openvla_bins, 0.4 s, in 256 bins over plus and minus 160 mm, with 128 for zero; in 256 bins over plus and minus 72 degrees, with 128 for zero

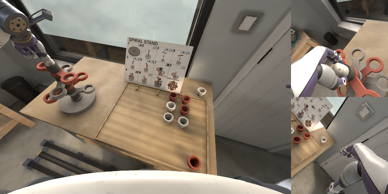R 450 9 302, 0 62 79, 0 -79 62, 96, tips 15 -12 123, 21 106 124, 4 106 125, -13 107 122, -28 104 102. L -438 -161 497, 3 60 80, 76 51 -41, 33, tips 15 -22 124, 24 -70 126, 6 -71 125, -10 -40 66, -21 -39 59. Base. Head 0 52. Camera 593, 0 -62 -79

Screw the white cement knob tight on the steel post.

128 128 128 128 128 128 255 128 128 128 128 128 128 128 128 128 128 128 128 128 128 128 128 128 129 129 151 159 36 129 121 126 127 132 127 128 131 126 128 128 126 129 127 126 128 128 128 128 128
